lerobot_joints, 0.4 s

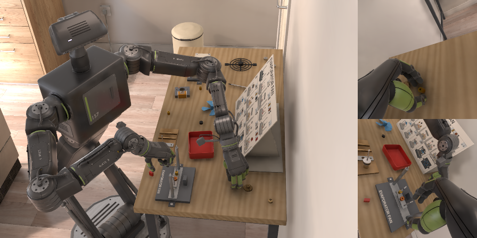R joints 82 42 -79 121 81 -62 12, 390 -32 1010, 0 0 -100, 37 93 0, 38, tips 15 20 125, 24 73 125, 6 73 126, -10 40 66, -21 39 60. L joints 74 40 -87 87 65 -47 22, 581 145 882, 0 0 -100, -86 52 0, 24, tips 15 -28 124, 24 -66 125, 6 -67 125, -10 -41 66, -21 -39 60. Torso joints 435. Base. Camera 1207 -816 2193, -51 56 -65, 78 62 -7
{"right_j1.pos": 82.5, "right_j2.pos": 41.7, "right_j3.pos": -78.7, "right_j4.pos": 121.5, "right_j5.pos": 81.0, "right_j6.pos": -62.0, "right_j7.pos": 12.2, "right_grip.pos": 40, "right_thumb_x.pos": 15.2, "right_thumb_y.pos": 20.2, "right_thumb_z.pos": 124.7, "right_index_x.pos": 24.1, "right_index_y.pos": 73.4, "right_index_z.pos": 125.2, "right_middle_x.pos": 6.1, "right_middle_y.pos": 73.2, "right_middle_z.pos": 125.5, "right_ring_x.pos": -9.6, "right_ring_y.pos": 40.2, "right_ring_z.pos": 65.7, "right_little_x.pos": -21.4, "right_little_y.pos": 38.8, "right_little_z.pos": 59.7, "left_j1.pos": 73.8, "left_j2.pos": 40.5, "left_j3.pos": -86.9, "left_j4.pos": 87.0, "left_j5.pos": 65.0, "left_j6.pos": -46.6, "left_j7.pos": 21.8, "left_grip.pos": 25, "left_thumb_x.pos": 15.3, "left_thumb_y.pos": -27.7, "left_thumb_z.pos": 124.5, "left_index_x.pos": 23.8, "left_index_y.pos": -65.9, "left_index_z.pos": 124.9, "left_middle_x.pos": 6.3, "left_middle_y.pos": -66.7, "left_middle_z.pos": 125.1, "left_ring_x.pos": -9.9, "left_ring_y.pos": -40.6, "left_ring_z.pos": 66.1, "left_little_x.pos": -21.5, "left_little_y.pos": -39.4, "left_little_z.pos": 59.7, "t1.pos": 435.0, "forward.pos": 0.0, "left.pos": 0.0, "turn_left.pos": 0.0}

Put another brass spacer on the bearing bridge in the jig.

{"right_j1.pos": 82.5, "right_j2.pos": 41.7, "right_j3.pos": -78.7, "right_j4.pos": 121.5, "right_j5.pos": 81.0, "right_j6.pos": -62.0, "right_j7.pos": 12.3, "right_grip.pos": 40, "right_thumb_x.pos": 15.3, "right_thumb_y.pos": 19.9, "right_thumb_z.pos": 124.7, "right_index_x.pos": 24.0, "right_index_y.pos": 73.5, "right_index_z.pos": 125.2, "right_middle_x.pos": 6.1, "right_middle_y.pos": 73.3, "right_middle_z.pos": 125.5, "right_ring_x.pos": -9.6, "right_ring_y.pos": 40.1, "right_ring_z.pos": 65.4, "right_little_x.pos": -21.2, "right_little_y.pos": 38.7, "right_little_z.pos": 59.8, "left_j1.pos": 73.3, "left_j2.pos": 40.5, "left_j3.pos": -87.0, "left_j4.pos": 86.9, "left_j5.pos": 64.5, "left_j6.pos": -46.1, "left_j7.pos": 22.0, "left_grip.pos": 19, "left_thumb_x.pos": 15.3, "left_thumb_y.pos": -32.7, "left_thumb_z.pos": 124.5, "left_index_x.pos": 23.8, "left_index_y.pos": -62.9, "left_index_z.pos": 124.9, "left_middle_x.pos": 6.3, "left_middle_y.pos": -61.7, "left_middle_z.pos": 125.1, "left_ring_x.pos": -9.7, "left_ring_y.pos": -40.3, "left_ring_z.pos": 65.5, "left_little_x.pos": -20.9, "left_little_y.pos": -39.4, "left_little_z.pos": 59.0, "t1.pos": 435.0, "forward.pos": 0.0, "left.pos": 0.0, "turn_left.pos": 0.0}
